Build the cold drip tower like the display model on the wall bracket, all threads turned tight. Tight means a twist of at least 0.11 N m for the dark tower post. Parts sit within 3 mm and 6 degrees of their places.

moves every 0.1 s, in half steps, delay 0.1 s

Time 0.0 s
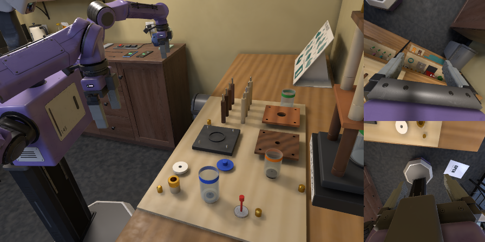C531 R437580407500600500486500401094e379542349 L467595593500600500514500599094e412527531

hold
L498498485
L496492460
L492486424
L488480392
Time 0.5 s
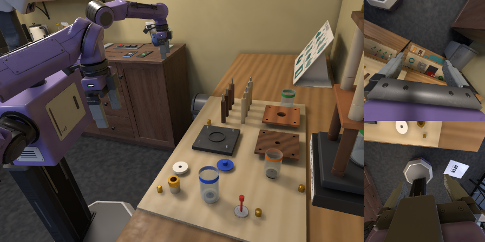C531 R437580407500600500486500401094e379542349 L467594589500600500514500599094e411527529

L487476371e458480404
L486474362e453486400
L486476359e449492405
L485476360e444496412
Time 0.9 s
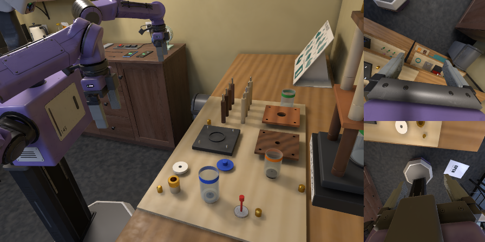C531 R437580407500600500486500401094e379542349 L465590566501600501514499599094e404523513

L485476360e434494433
L485476365e428488461
L488482399e443490482
L494490447
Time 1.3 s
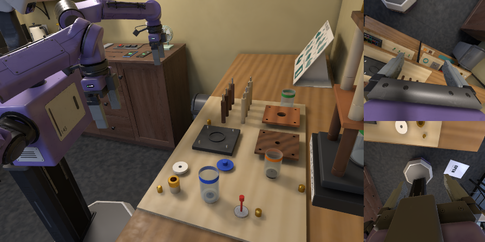C531 R437580407500600500486500401094e379542349 L463586541500600501514499599094e392522500

L499498484
hold
hold
hold
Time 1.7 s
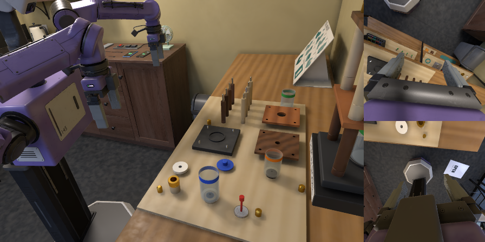C531 R437580407500600500486500401094e379542349 L463585538500600500514500599094e388521498

R499494498 L499494498
R500482500e500482500 L500480500e501482502
R500464500e500464500 L501464502e501464502
R498446501e498448501 L501446502e499450503
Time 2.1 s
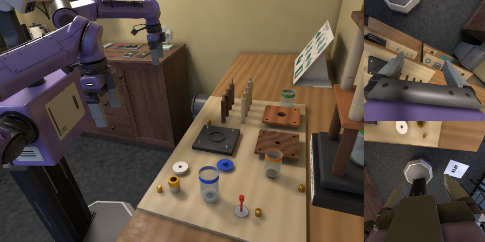C531 R437578407500600500486500401094e379541349 L463583537500600500514500599094e388520499

R498440501e498444504 L498440501e499448503
R498442501e499446503 L499442498e498450501
R500448500e501450502 L500448500e500450500
R502452499e502452499 L500452500e500450500
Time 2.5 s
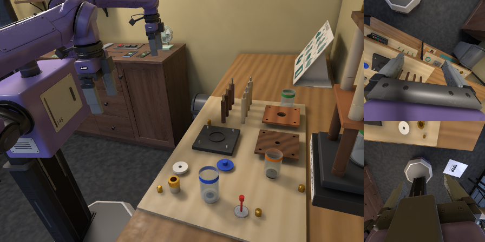C531 R437567407500600500486500401094e379531349 L462573537500600500514500599094e388511499

R502460499e502454496 L500460500e502450499
R500474500e502466496 L500474500e503462498
hold
L500498500
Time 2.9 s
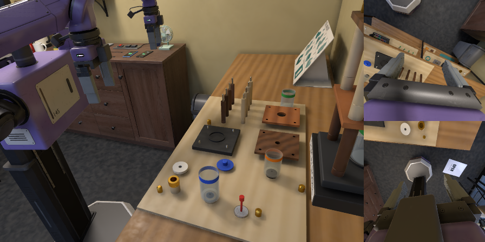C531 R437561407500600500486500401094e379523349 L462566537500600500514500599094e388503499

hold
hold
hold
hold
B500500504
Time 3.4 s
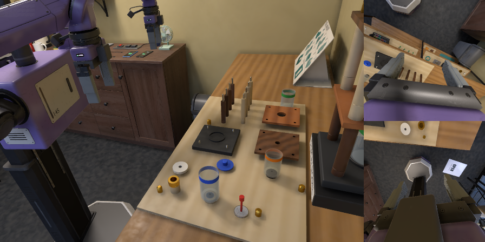C531 R437561407500600500486500401094e379523349 L462566537500600500514500599094e389502499

B500500514
B500500527
L499500503 B500500540
R500498504 L499502506 B500500551
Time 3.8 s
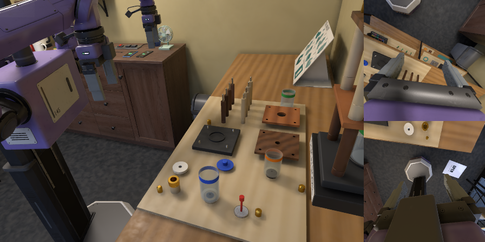C531 R440561411500600500491500400094e383523350 L459566543500600500509500600094e387502500

R500500504 B500500561
L498500504 B500500568
R501500502 B500500574
B500500578
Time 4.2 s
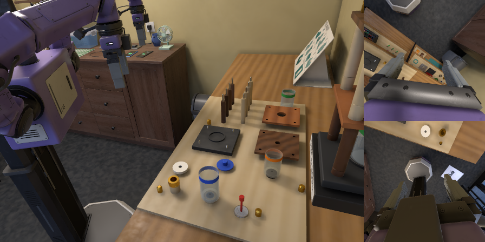C531 R448561430500600500510500400094e402523358 L442566562500600500491500600094e380502507

B500500579
B500500578
B500500575
B500500571
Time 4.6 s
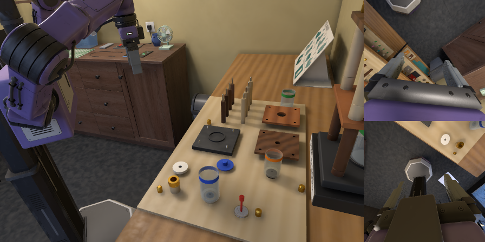C531 R453561454500600500532500405094e425523373 L417566582500600500468500595094e369502513

B500500563
B500500554
B500500543
B500500532
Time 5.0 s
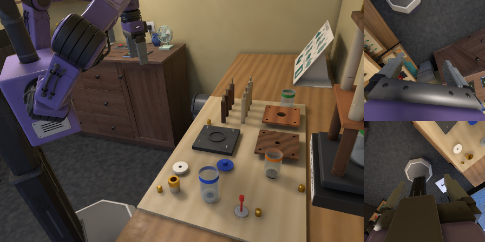C531 R453561473500600500548500412094e440523390 L394566592500600500452500588094e360502516

L503500498 B500500519
R500500496 B501500507
B508500500
L503498498 B519500499
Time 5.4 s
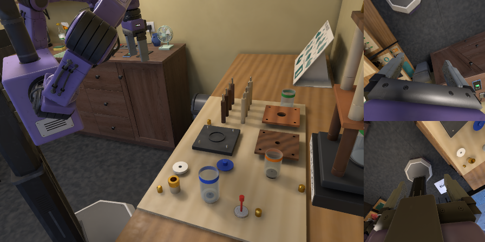C531 R452560478500600500553500415094e445523396 L388566594500600500447500585094e356502517

L506500501 B531500499
B541500500
B551500500
B558500500
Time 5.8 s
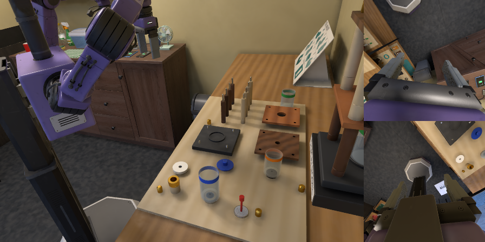C531 R464560485500600500553500415094e454523401 L401566601500600500448500585094e366502523

B564500500
B567500500
B568500500
B566500500
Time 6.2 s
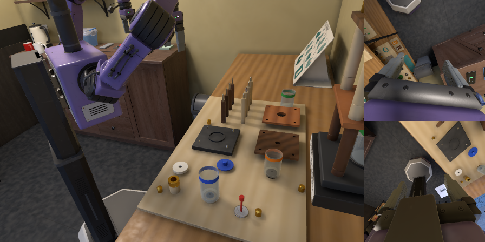C531 R488561499500600500553500415094e477523415 L424566615500600500448500585094e388502537

B563500500
B557500500
B549500500
B540500500
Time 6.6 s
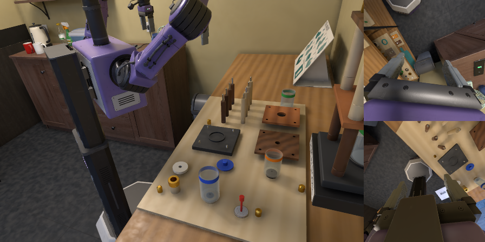C531 R510561513500600500552500415094e499523429 L446566629500600500448500585094e411502551

B530500500
B518500500
B506500499
B500500493
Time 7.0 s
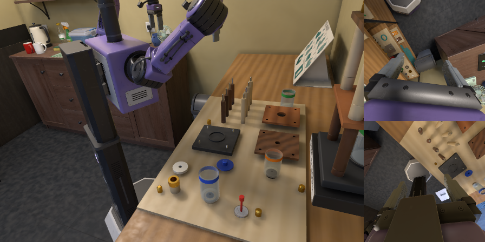C531 R520561519500600500552500415094e511523436 L456567635500600500448500585094e423502558

B499500484
B500500473
L507502500 B500500463
R506502498 B500500454
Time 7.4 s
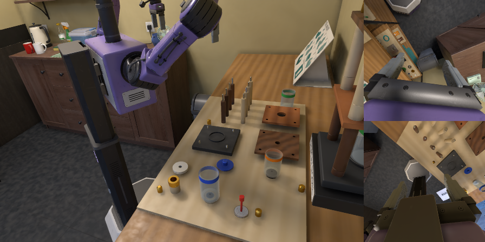C531 R519560512500600500548500412094e508523432 L462566632500600500452500588094e425502557

B500500445
L498498497 B500500438
B500500432
R499500498 B500500427
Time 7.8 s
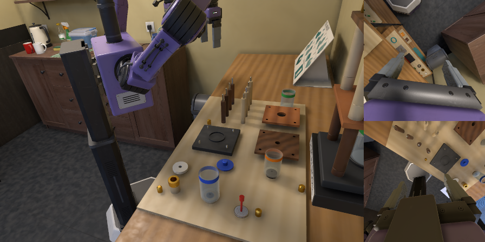C531 R519561494500600500533500405094e496523418 L483566622500600500468500595094e433502555

L502500499 B500500422
B500500419
B500500417
B500500417
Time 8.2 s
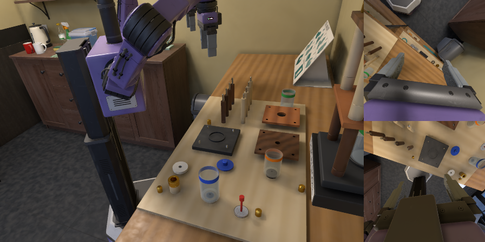C531 R514561471500600500510500401094e474523402 L508566603500600500490500599094e444502549

B500500417
B500500420
B500500424
B500500429
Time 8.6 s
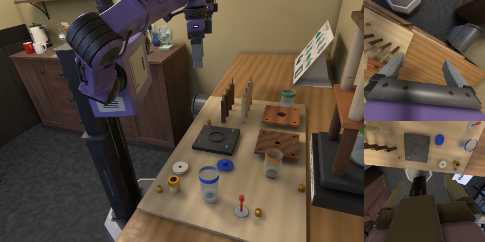C531 R503561447500600500486500401094e448523390 L529566578500600500514500599094e454502541

B500500434
B500500441
B500500449
L499500503 B500500459
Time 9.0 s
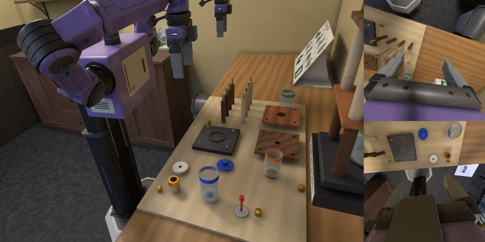C531 R491561432500600500468500405094e425523386 L541566555500600500532500595094e460502532

B500500468
B500500478
R502498503 B500500488
L500500504
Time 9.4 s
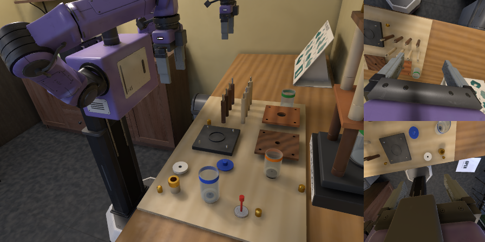C531 R485561425500600500460500408094e413523385 L545566544500600500540500592094e463502527

hold
R501500502
hold
hold
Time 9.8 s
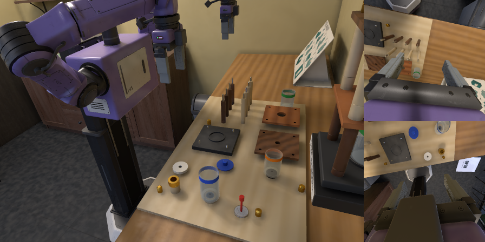C531 R485560426500600500460500408094e413523385 L545566544500600500540500591094e463502527

hold
L500504500501498502500
L499512498502496503500e505500504
L496524493503490508500e511498510
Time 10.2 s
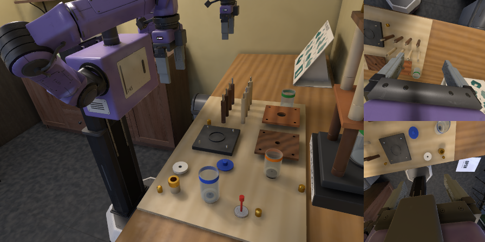C531 R485560425500600500460500408094e413523385 L545567544500600500540500592094e463502527

L492536488506484513500e517496515
L488548484508478516500e525496517
L484558479512472519500e531498523
L479566475516468521500e536498527
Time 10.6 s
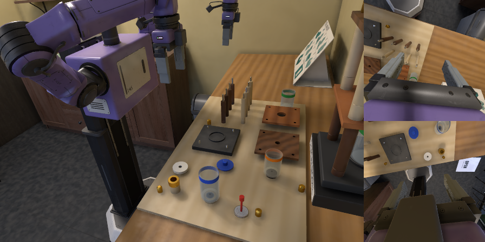C531 R485560425500600500460500408094e413523385 L543573542491600504530499595094e466502529

L476570470518466521500e542500533
L473572465521466518500e545502538
L471572459523464514500e547504541
L471568454525464510500e550506544
